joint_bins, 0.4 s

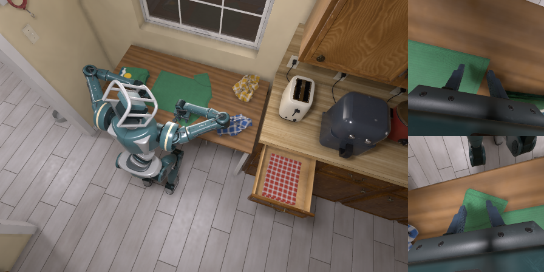R joints 104 56 -108 142 -91 80 -96, 285 -185 866, 1 0 -100, 0 100 0, 43. L joints 106 44 -111 129 -95 75 -94, 364 144 866, 14 1 -99, -1 100 0, 49. Torso joints 313. Base. Camera -416 -548 2278, 41 12 -91, 31 -95 2

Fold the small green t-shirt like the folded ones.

114 127 118 126 106 120 131 97 115 125 120 126 110 121 133 114 128 128 128 128
